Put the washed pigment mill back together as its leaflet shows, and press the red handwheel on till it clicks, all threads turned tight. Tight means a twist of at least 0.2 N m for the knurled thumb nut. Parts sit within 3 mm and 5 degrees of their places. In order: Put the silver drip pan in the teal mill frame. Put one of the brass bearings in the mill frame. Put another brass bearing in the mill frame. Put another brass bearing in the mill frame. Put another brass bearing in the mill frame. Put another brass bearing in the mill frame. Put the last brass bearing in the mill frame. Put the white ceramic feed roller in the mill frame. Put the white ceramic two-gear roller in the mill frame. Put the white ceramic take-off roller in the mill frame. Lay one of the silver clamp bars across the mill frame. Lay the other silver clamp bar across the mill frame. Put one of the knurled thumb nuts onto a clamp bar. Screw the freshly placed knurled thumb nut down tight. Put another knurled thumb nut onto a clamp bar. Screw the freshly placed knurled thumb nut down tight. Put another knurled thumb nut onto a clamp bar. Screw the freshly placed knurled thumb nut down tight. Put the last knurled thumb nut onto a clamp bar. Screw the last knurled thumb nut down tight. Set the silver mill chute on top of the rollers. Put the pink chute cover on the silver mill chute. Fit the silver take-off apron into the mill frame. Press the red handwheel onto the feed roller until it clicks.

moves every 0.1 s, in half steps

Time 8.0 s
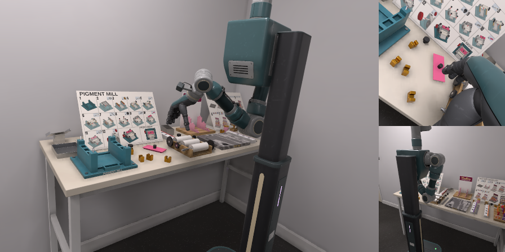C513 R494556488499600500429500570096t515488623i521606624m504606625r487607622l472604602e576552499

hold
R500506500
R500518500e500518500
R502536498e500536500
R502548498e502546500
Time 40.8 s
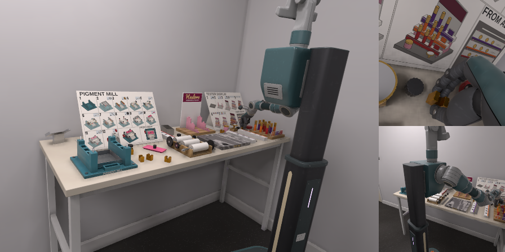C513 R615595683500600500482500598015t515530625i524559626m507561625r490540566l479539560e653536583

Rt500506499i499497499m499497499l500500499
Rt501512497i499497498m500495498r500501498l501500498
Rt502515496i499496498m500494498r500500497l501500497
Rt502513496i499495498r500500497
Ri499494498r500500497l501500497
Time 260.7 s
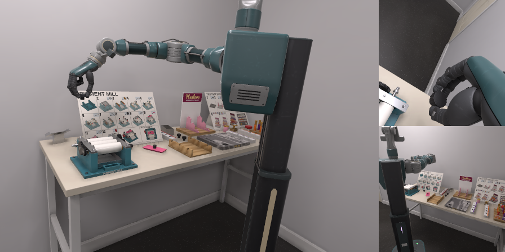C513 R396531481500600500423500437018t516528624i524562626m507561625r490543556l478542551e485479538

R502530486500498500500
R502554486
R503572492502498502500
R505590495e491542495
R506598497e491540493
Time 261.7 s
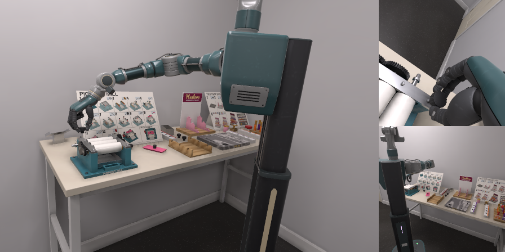C513 R396566479500600500423500436018t516528624i524562626m507561625r490543556l478542551e481495534

hold
hold
hold
hold
R497498494503500506500
R495496491505500509500
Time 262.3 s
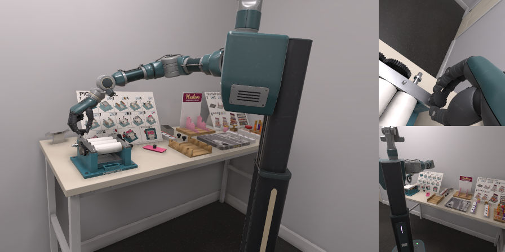C513 R396567479498600501423499436018t516528624i524562626m507561625r490543556l478542551e481495534

R497498490
R501502494
R502504498t500512497i499493498m499495498
R502504498
R502504498
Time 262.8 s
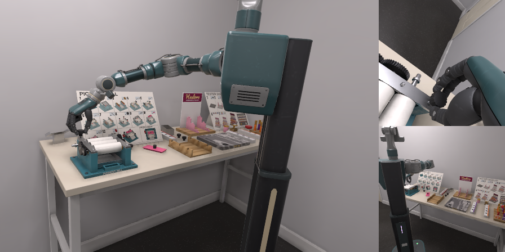C513 R395568478496600503423498436018t515528624i524562626m506561625r490543556l478542551e481495534

R504506498
R504506498
R502506498500504502500e500496498
R502504498500522502500e496490497
R503500496498544502500e502498502
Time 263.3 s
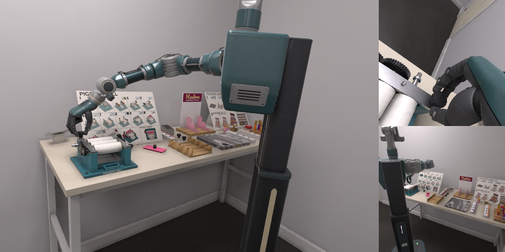C513 R395570478495600503420498441018t514528624i524562626m506561625r490543556l478542551e481494533

R503498496498556502500t503513497i498493498e507518505
R503500496498568502500t504514496i498492497m500493497e506546499
R501498496496582502500t505516495i498491497m500492496
R501498496497590504500t505517495
R501496494497588504500
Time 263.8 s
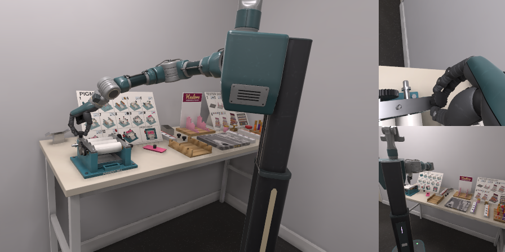C513 R395570478496600503400496500018t514529624i524561625m506561625r490543556l478542551e481502532

R501496494497582504500
R501496494497576504500
R501496494498572502500
R501496494498566502500e471510447
R501496494500546502500
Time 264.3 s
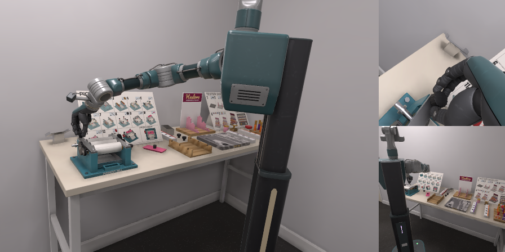C513 R395570478495600502422495562018t514529624i524561625m506561625r490543556l478542551e474508520

R501494494500522500500
R501494494500506500500
hold
Rt506515496
Rt503507499i499496499m500496499
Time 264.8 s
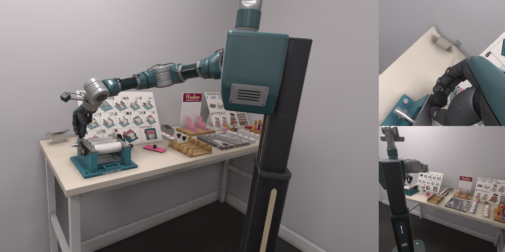C513 R395570478495600503428494569018t514529624i524562626m506562625r490543556l478542551e473508518

Rt500499500i500501500m500501500
hold
R501496494t500498500i500502500m500502500
Rt500498500i500502500m500501500
Rt500496500i500504500m500503499
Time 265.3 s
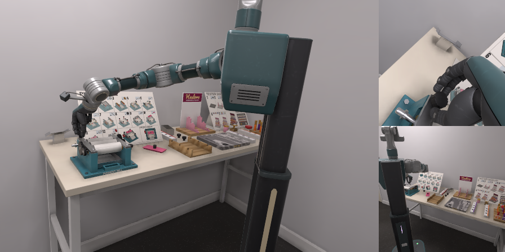C513 R395570478495600503428494569024t513526624i524564626m506565626r490543556l478542551e473508518

Rt501497500i500505500m500505499r500498504l500498504
Rt501499500m500505499l500499503
Rt501500500m500503500r500498507l501498506
Rm500501500l501500503
R500500502t501500500m500499500r500500504l500500503
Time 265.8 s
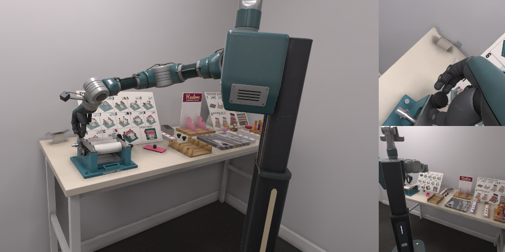C513 R395570478495600503428495569031t514524624i524569626m506570625r490540563l479540557e473508518

R499502506r500500502l500500502
R485502506500496500500r500500502
R468498502500492500500r500500502
R459496509502490500500l500500501
R457496528502488500500t502506499
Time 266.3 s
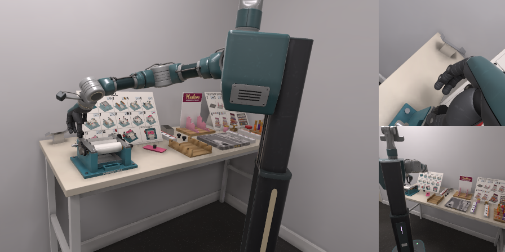C513 R390570479495600502425495566038t515516625i524569626m506569625r490540565l478540558e472508516

R477496541502488500500t500510499
R506498546500490500500t497511499l501499501
R535500524500488500500t494508499e521494542
R552502498502488500500t494502500e521496536
R544502466502488500500t496498500e510500515
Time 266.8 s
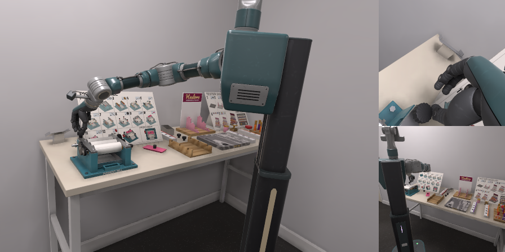C513 R391570486495600502419495558023t514531623i524569626m506569625r490541566l479539560e476506524

R524502451502488500500t498496501e497502494
R494500454500488500500t500495501
R470498467500488500500t504495501
R453498492500488500500t508499501
R450496518500488500500t509505500
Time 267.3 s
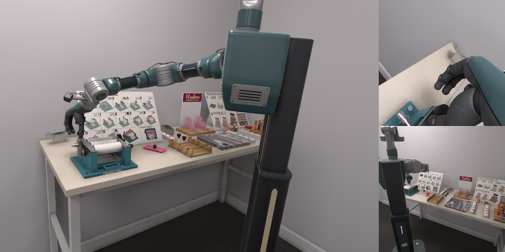C513 R388570477496600502412495547039t515515625i524569626m506569625r490541566l479539560e474507520

R466496538502490500500t506510499
R496496545502490502500t501511498
R528498533500488502500t497508498
R550500512500488500500t494502499
R550504484500488498500t492495501e515500522
